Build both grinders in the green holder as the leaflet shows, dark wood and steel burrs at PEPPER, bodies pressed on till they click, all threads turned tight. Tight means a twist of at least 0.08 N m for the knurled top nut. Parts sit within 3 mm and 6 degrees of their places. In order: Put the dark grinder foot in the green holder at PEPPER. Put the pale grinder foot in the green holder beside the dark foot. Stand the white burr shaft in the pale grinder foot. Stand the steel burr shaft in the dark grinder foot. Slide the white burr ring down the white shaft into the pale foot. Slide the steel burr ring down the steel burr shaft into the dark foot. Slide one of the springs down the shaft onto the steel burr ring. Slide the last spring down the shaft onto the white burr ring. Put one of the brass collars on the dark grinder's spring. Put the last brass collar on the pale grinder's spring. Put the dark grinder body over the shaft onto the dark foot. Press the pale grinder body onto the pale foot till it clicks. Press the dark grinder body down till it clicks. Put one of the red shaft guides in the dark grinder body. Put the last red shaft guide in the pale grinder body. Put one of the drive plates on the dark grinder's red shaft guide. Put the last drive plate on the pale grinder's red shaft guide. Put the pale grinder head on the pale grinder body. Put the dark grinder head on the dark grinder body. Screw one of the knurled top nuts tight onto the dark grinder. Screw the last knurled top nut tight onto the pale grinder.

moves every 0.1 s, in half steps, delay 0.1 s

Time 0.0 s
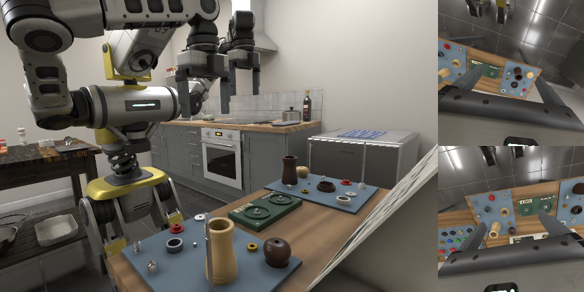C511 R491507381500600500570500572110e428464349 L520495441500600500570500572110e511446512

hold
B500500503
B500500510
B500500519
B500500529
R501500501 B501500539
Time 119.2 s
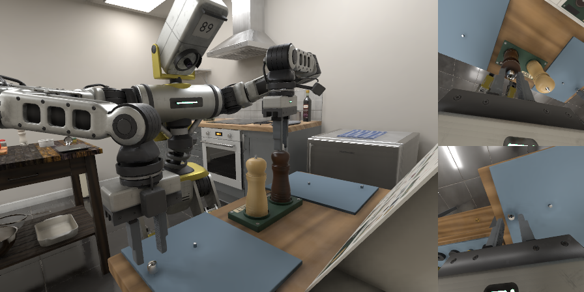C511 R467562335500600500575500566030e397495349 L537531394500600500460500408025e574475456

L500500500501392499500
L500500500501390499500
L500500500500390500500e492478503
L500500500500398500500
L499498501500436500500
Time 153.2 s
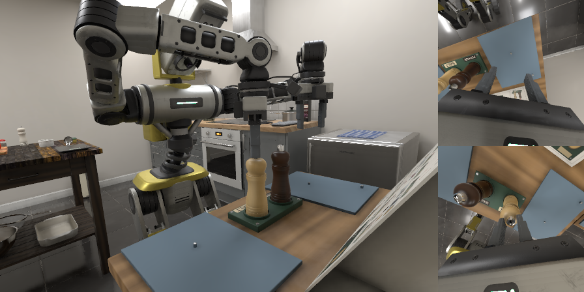C511 R518531378500600500507500400025e448467360 L568523425500600500598500520060e583491492

R500500500500396500500
R500500500500396500500e501516493
R500500500500396500500
R501500501500396500500
R500502500499394501500
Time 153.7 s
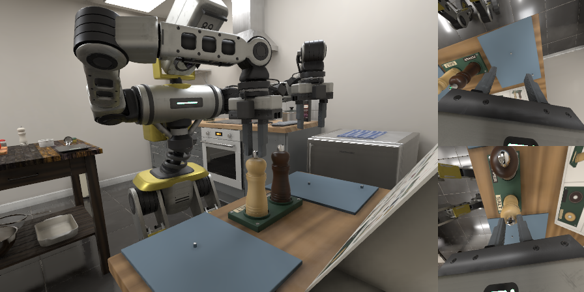C511 R518531378500600500587500450025e449473357 L568523425500600500598500520060e583491492

R500500500500394500500
R500500500500396500500e501512496
R500500500500396500500
R500500500500396500500
R500500500500396500500
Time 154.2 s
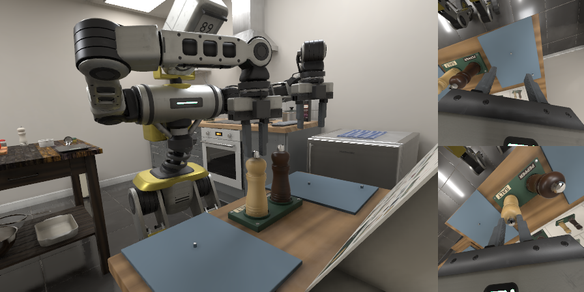C511 R518531378500600500589500546025e449477356 L568523425500600500598500520060e583491492

R500500500499394501500
R500500500499394501500e501506499
R500500500500402500500
R500500500500440500500
R500500500500480500500
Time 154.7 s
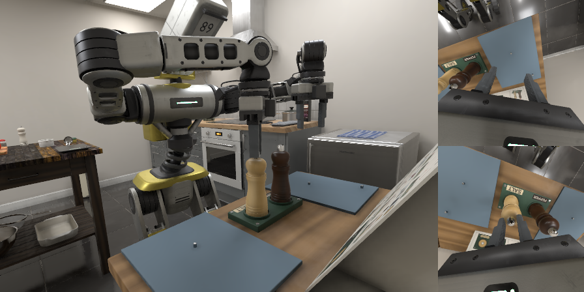C511 R518531378500600500517500599025e450480355 L568523425500600500598500520060e583491492

hold
R500500500500500500484
hold
hold
hold
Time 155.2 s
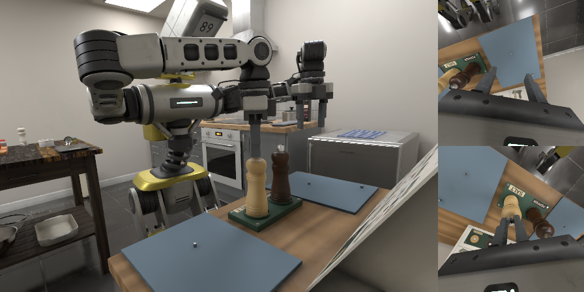C511 R518531378500600500513500599016e450480355 L568523425500600500598500520060e583491492

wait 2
R500500500500544500500
R500500500500588500500
R500500500500604500500
R500500500500604500500
R500500500500604500500e496482504
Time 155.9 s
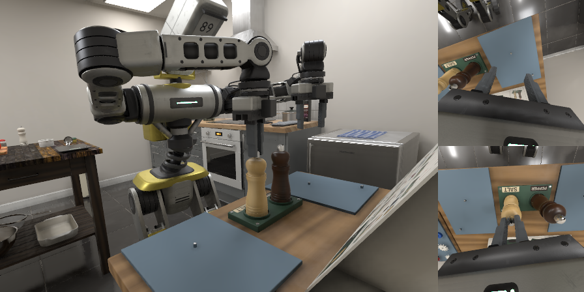C511 R518531378500600500575500566016e449478356 L568523425500600500598500520060e583491492

R500500500500606500500
R500500500500606500500
R500500500500604500500
R500500500500604500500e499480507
R500500500500606500500
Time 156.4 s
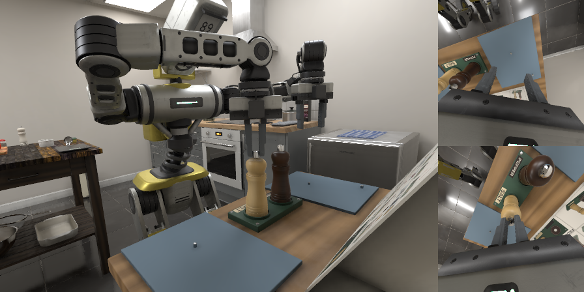C511 R518531378500600500596500473016e449473357 L568523425500600500598500520060e583491492

R500502500500606500500
R500502500500604500500
R500502500500604500500e499478510
R500502500500604500500
R500502500500604500500
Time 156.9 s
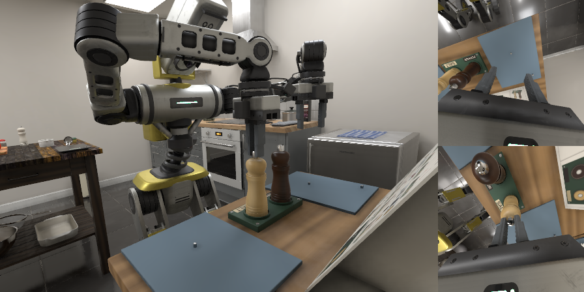C511 R518531378500600500540500408016e449469359 L568523425500600500598500520060e583491492

R499502499500606500500
R499502499500606500500e499474516
R500502500500604500500
R500502500500604500500
R500502500500606500500
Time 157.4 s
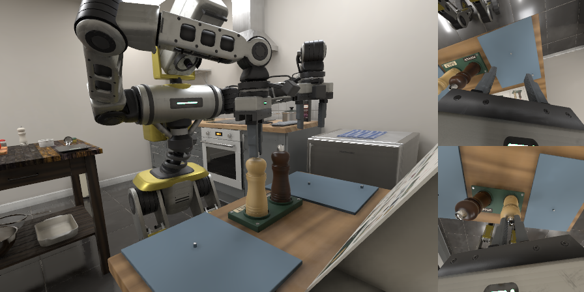C511 R518531378500600500437500422016e449462363 L568523426500600500598500520060e583491492

R500502500500606500500
R500502500500604500500
R500502500500604500500e505470524
R500502500500604500500
R500502500500604500500
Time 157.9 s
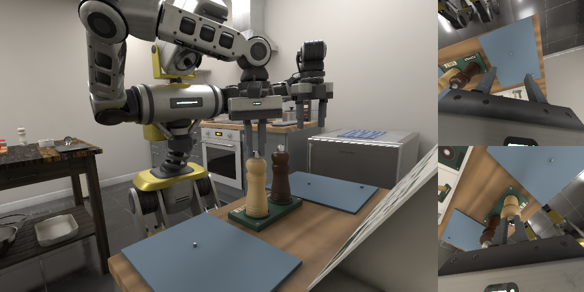C511 R518531378500600500400500501016e449456367 L568523425500600500598500520060e583491492

R500502500500604500500
R500502500500606500500
R500502500500598500510
R501502499500560500509
R501500499500520500500
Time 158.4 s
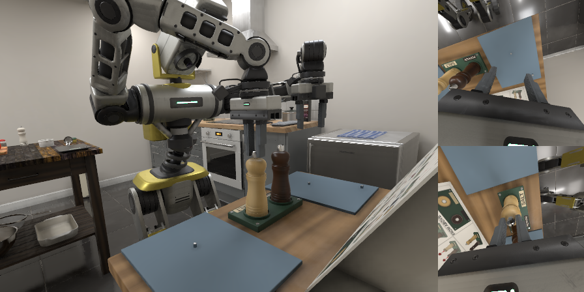C511 R518532378500600500442500582025e451449375 L568523425500600500598500520060e583491492

hold
R500498500500500500500
R500500500
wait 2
R499500501500456500500
R499500501500412500500
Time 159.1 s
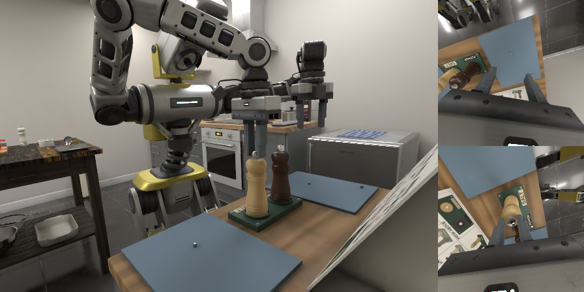C511 R518532378500600500440500580025e451450374 L568523425500600500598500520060e583491492

R500500500500396500500
R500500500500396500500
R501500499500396500500
R500502500500394500500e498522482
R500502500500394500500
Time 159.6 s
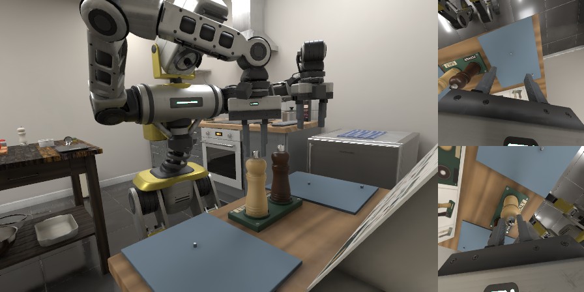C511 R518531378500600500400500505025e449456368 L568523425500600500598500520060e583491492

R500500500499396501500
R500500500500396500500
R500500500500394500500
R500500500500394500500
R500500500500396500500
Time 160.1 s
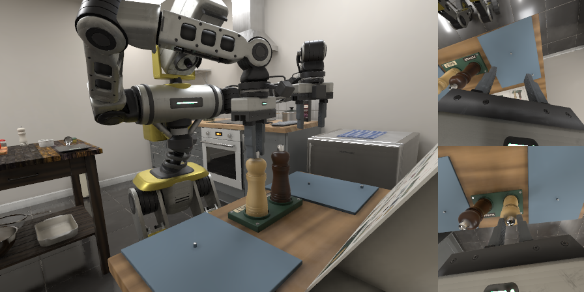C511 R518532378500600500450500413025e449464362 L568523425500600500598500520060e583491492

R500500500500396500500e500518489
R500500500500396500500
R500500500500396500500
R500502500500396500500
R500502500500394500500
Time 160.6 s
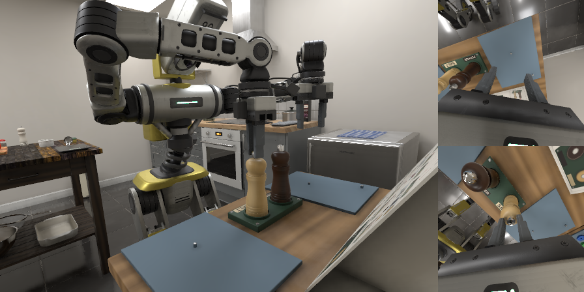C511 R518532378500600500544500410025e449470358 L568523425500600500598500520060e583491492

R500500500500394500500e503516494
R500500500500396500500
R499500501500396500500
R499500501500394500500
R500500500500394500500
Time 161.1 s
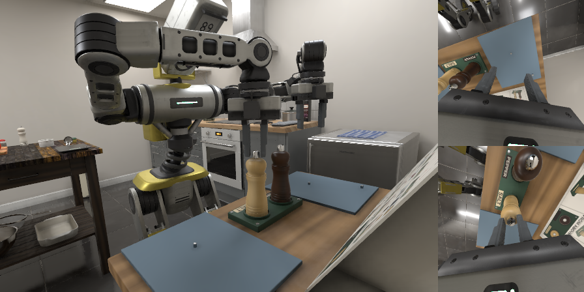C511 R518532378500600500599500488025e449475356 L568523425500600500598500520060e583491492

R501500499500396500500e501512496
R500500500500396500500
R500500500500394500500
R500500500500394500500
R500500500500396500500
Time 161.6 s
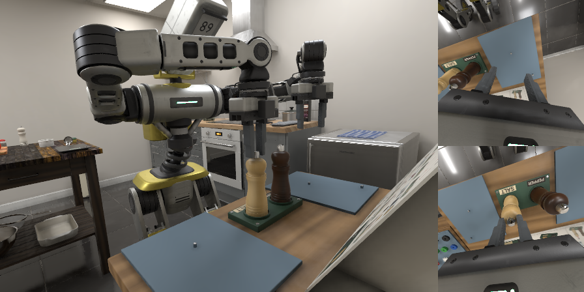C511 R518532378500600501564500577025e449480355 L568523425500600500598500520060e583491492

R500500500497404500500
R500500500500440500500
R500500500500478500500
hold
R500500500500500500484
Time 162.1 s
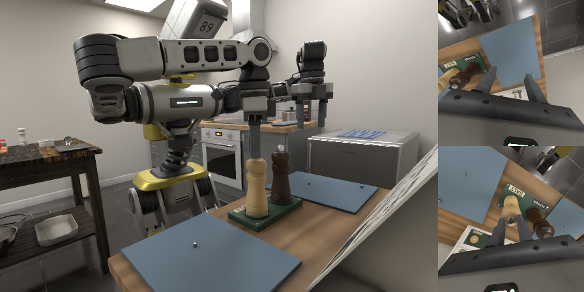C511 R518532378500600500512500599025e450482355 L568523425500600500598500520060e583491492

hold
hold
hold
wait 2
R500500500500544500500e499484504
R500500500500588500500
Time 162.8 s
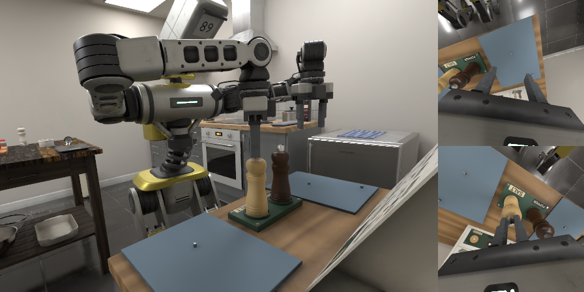C511 R518532378500600500525500597016e449480355 L568523425500600500598500520060e583491492

R500502500500604500500
R500502500500604500500
R500502500500604500500
R500502500500606500500
R500502500500606500500e497480506
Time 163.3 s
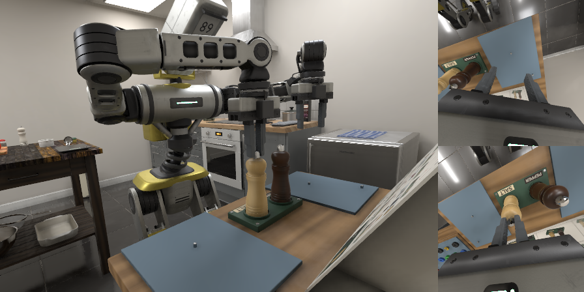C511 R518532378500600500595500533016e449477356 L568523425500600500598500520060e583491492

R500502500500604500500
R500502500500604500500
R500502500500606500500
R500502500500606500500
R500502500500604500500e498478509
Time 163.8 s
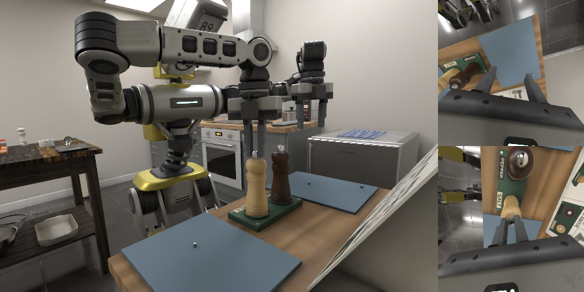C511 R518532378500600500579500438016e449472357 L568523425500600500598500520060e583491492

R500502500500604500500
R500502500500604500500
R500502500500606500500
R500502500500606500500
R500502500500604500500e499474516
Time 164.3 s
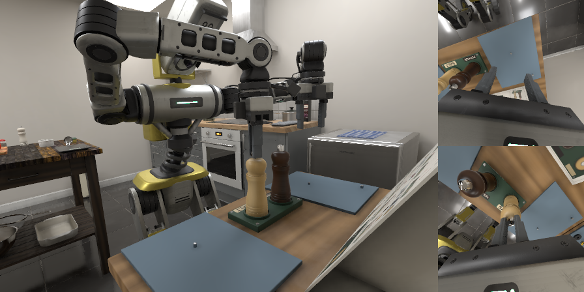C511 R518532378500600500492500400016e449467360 L568523425500600500598500520060e583491492

R499502499500604500500
R499502499500604500500
R500502500500604500500
R500502500500606500500
R500502500500606500500
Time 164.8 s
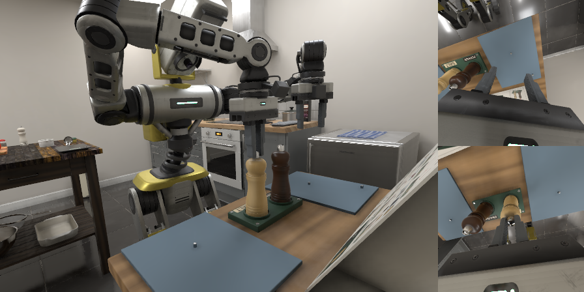C511 R518532378500600500412500452016e449460364 L568523425500600500598500520060e583491492

R500502500500604500500e505470524
R500502500500604500500
R500502500500604500500
R500502500501604501500
R500502500501606501500
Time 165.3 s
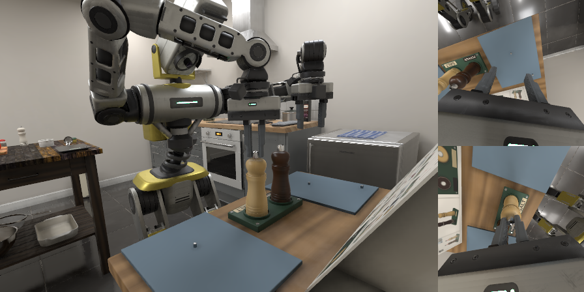C511 R518532378500600500412500547016e450453371 L568523425500600500598500520060e583491492

R500502500500598500510
R500502500500560500509
R500500500500522500500
hold
hold
